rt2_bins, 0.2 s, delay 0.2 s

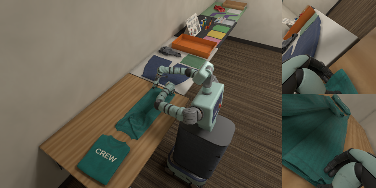R 613 -203 15, 0 1 -100, 13 99 1, 25, tips 13 21 105, 17 58 105, 3 58 105. L 418 -210 15, 0 0 -100, -14 99 0, 24, tips 12 -20 104, 18 -56 105, 4 -57 105. Base. Camera -93 1117 1302, 41 -61 -68, -83 -56 0

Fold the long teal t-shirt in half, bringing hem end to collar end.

0 128 130 128 128 128 128 217 128 131 128 128 125 128 128 126 128 127 129 128 128 128 128 218 129 126 128 128 130 128 128 130 128 128 128 128
